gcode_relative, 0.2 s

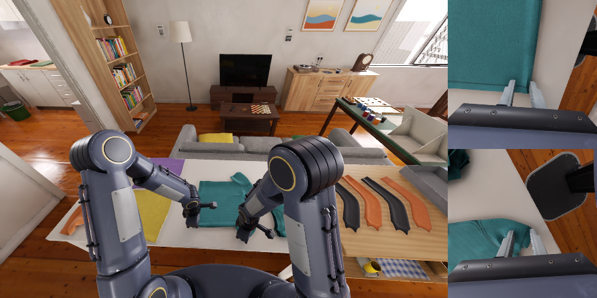R 305 -75 877, 0 0 -100, -90 43 0, 30. L 348 149 870, 0 0 -100, -100 -5 0, 28. Base. Camera 57 5 1596, 75 4 -66, 5 -100 0

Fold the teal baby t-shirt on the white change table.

T1 G91 G1 X0.1 Y0.7 Z-7.6
T2 G91 G1 X0.9 Y1.3 Z-2.8
